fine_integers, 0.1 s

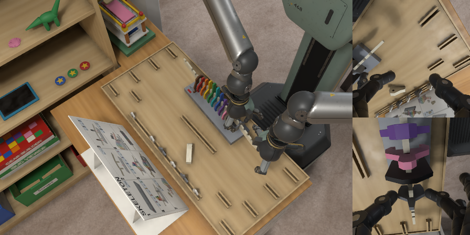R 485 78 107, -2 14 -99, -100 4 2, 41, tips 0 -30 145, 23 79 144, 0 28 146, -23 78 145. L 555 231 191, 11 -13 -98, 73 68 -1, 52, tips 0 37 144, 23 -100 131, 0 -32 146, -23 -100 131. Base. Camera 971 438 1258, -25 -40 -88, -79 61 -5
48544,7842,10691,-21109,22049,1759,4102,0,-3031,14486,2303,7874,14408,0,2841,14635,-2303,7774,14534,55513,23050,19097,11918,27331,-1120,5179,0,3705,14441,2303,-10034,13081,0,-3243,14562,-2303,-9994,13108,0,0,0

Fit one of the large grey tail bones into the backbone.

48847,7697,13397,-20886,22204,1864,5551,0,-3931,14486,2303,8974,13808,0,3741,14635,-2303,9174,13734,60731,21081,16574,8978,28376,-886,4414,0,3205,14441,2303,-10134,13081,0,-2643,14562,-2303,-10094,13008,8,13,2
